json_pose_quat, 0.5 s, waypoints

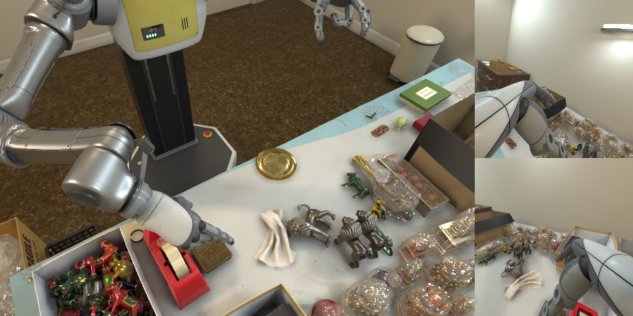R 730 -189 212, -12 56 -82, 98 21 0, 72, tips 9 -10 133, 16 109 135, 7 47 80, -10 43 72. L 541 294 395, 73 -36 -58, -56 -81 -20, 84, tips 11 -2 134, 26 -101 136, 6 -103 135, -11 -43 72. Camera 1015 -301 768, -55 34 -76, 53 85 0
{"right": {"position": [0.730, -0.189, 0.212], "rotation": [0.233, -0.601, -0.741, -0.188], "gripper": 0.072, "thumb": [0.009, -0.010, 0.133], "index": [0.016, 0.109, 0.135], "middle": [0.007, 0.047, 0.080], "ring": [-0.010, 0.043, 0.072]}, "left": {"position": [0.541, 0.294, 0.395], "rotation": [0.049, 0.834, -0.308, 0.455], "gripper": 0.084, "thumb": [0.011, -0.002, 0.134], "index": [0.026, -0.101, 0.136], "middle": [0.006, -0.103, 0.135], "ring": [-0.011, -0.043, 0.072]}}

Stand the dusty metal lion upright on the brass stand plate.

{"right": {"position": [0.730, -0.188, 0.211], "index": [0.016, 0.112, 0.134], "middle": [0.006, 0.047, 0.081]}, "left": {"position": [0.595, 0.222, 0.314], "rotation": [-0.050, 0.766, -0.543, 0.339], "gripper": 0.064, "thumb": [0.012, -0.011, 0.134], "index": [0.026, -0.091, 0.136], "middle": [0.006, -0.093, 0.135], "ring": [-0.011, -0.043, 0.073]}}
